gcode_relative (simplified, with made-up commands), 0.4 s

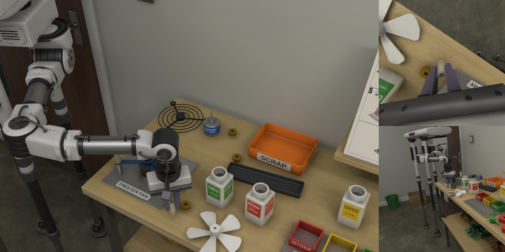R 663 -342 39, 0 0 -100, -93 -37 0, 17. Base. Camera 883 -1124 998, -15 75 -64, 99 16 -5

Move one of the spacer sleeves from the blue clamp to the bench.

G91 G1 X0.2 Y0.0 Z-1.1 A0.0 B0.0 C0.0 S32.0
